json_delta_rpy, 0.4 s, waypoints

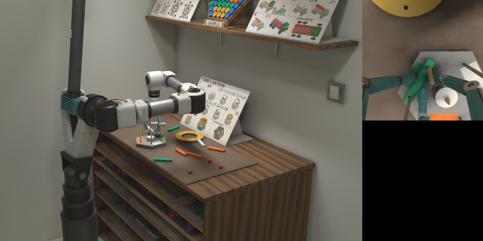R 483 53 43, 0 0 -100, -90 -43 0, 12, tips 0 -19 200, 7 5 199, -9 5 198. Base. Camera -832 -1754 863, 60 73 -32, 77 -64 0

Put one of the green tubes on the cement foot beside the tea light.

{"arm": {"position": {"x": 0.2, "y": -0.3, "z": -1.5}, "rotation": {"roll": -0.1, "pitch": -0.1, "yaw": -0.2}, "grip": 0.06, "thumb": {"thumb_x": 0.0, "thumb_y": 0.5, "thumb_z": 0.0}, "index": {"index_x": 0.5, "index_y": -0.4, "index_z": 0.0}, "middle": {"middle_x": -0.5, "middle_y": -0.5, "middle_z": 0.0}}, "base": {"forward": 0.1, "left": -0.3, "turn_left": 0.0}}
